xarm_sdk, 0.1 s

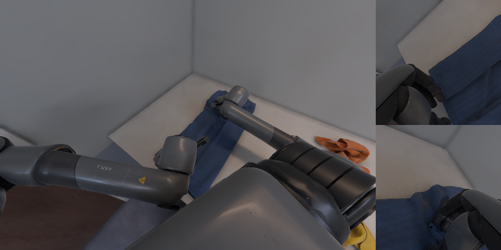R 456 -448 830, 1 0 -100, 88 -48 1, 34, tips 16 21 123, 26 72 125, 6 72 125, -15 72 121. L 282 -86 883, -24 -7 -97, -92 -28 25, 26, tips 17 -25 124, 25 -68 125, 6 -68 124, -15 -69 121. Base. Head -31 52. Camera 115 -40 1350, 53 -32 -78, -52 -85 0
right.set_servo_cartesian([455.5, -448.2, 830.0, 179.7, -0.1, 61.6])
right.set_gripper_position(303)
right.move_thumb(16.5, 21.4, 123.4)
right.move_index(25.8, 72.1, 124.7)
right.move_middle(5.6, 72.3, 125.0)
right.move_ring(-14.8, 71.8, 121.3)
left.set_servo_cartesian([282.1, -86.5, 882.8, 165.3, 0.1, -73.1])
left.set_gripper_position(234)
left.move_thumb(16.8, -25.3, 123.5)
left.move_index(25.4, -68.1, 124.7)
left.move_middle(5.6, -68.3, 124.2)
left.move_ring(-14.5, -68.7, 121.2)
base.move(0.0, 0.0, 0.0)
head.move(-31.4, 51.6)

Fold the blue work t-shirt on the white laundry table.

right.set_servo_cartesian([456.3, -448.4, 830.2, 179.6, -0.1, 61.6])
right.set_gripper_position(263)
right.move_thumb(16.5, 24.4, 123.4)
right.move_index(25.8, 69.1, 124.7)
right.move_middle(5.6, 68.3, 124.9)
right.move_ring(-14.8, 67.8, 121.3)
left.set_gripper_position(236)
left.move_thumb(16.7, -25.5, 123.5)
left.move_index(25.3, -68.1, 124.7)
left.move_middle(5.6, -68.2, 124.1)
left.move_ring(-14.7, -68.7, 121.2)
base.move(-0.2, 0.0, 0.0)
